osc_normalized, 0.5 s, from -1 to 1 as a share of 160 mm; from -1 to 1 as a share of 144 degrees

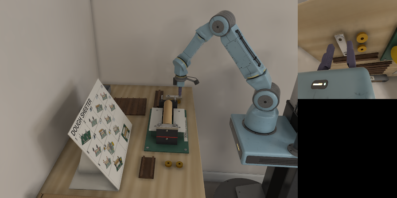R 463 -226 47, 0 0 -100, 0 100 0, 34. Base. Camera 521 1126 783, 8 -86 -50, -100 -9 -1

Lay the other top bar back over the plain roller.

[0.005, -0.046, -0.161, 0.001, 0.001, 0.000, 0.25, 0.000, 0.000, 0.000]
